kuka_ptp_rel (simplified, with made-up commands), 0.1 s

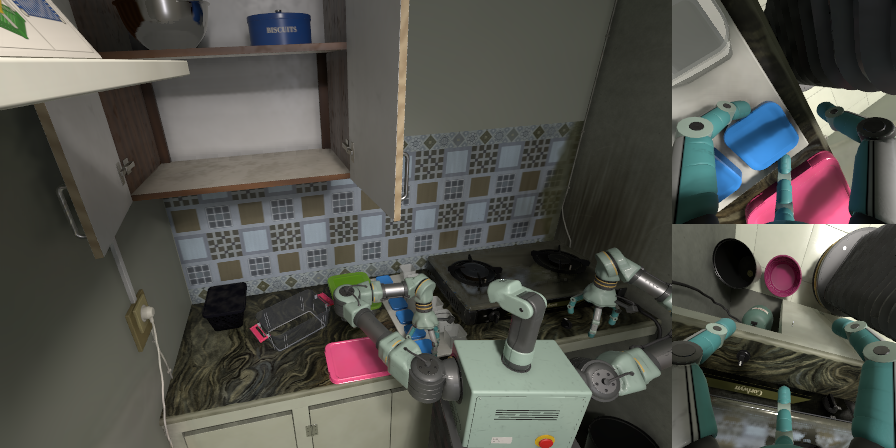R joints 138 77 -108 120 -120 141 81, 325 -401 1014, 0 0 -100, 0 100 0, 118, tips 0 -67 147, 58 34 146, -58 34 146. L joints 96 41 -90 123 -99 107 -117, 330 141 884, -32 -9 -94, -91 -24 33, 85, tips 0 50 147, 44 -25 147, -44 -25 147. Torso joints 245. Base. Camera -636 398 1864, 90 6 -43, 4 -100 -4

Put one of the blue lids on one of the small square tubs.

R: GRIP(117.6)
L: PTP_REL {A1 0.66, A2 -0.02, A3 0.40, A4 -0.37, A5 0.86, A6 0.65, A7 -0.45}
L: GRIP(11.6)
L: SET_thumb({thumb_x 0.0, thumb_y -14.9, thumb_z -7.0})
L: SET_index({index_x -16.6, index_y 9.7, index_z -11.0})
L: SET_middle({middle_x 16.8, middle_y 9.8, middle_z -11.0})
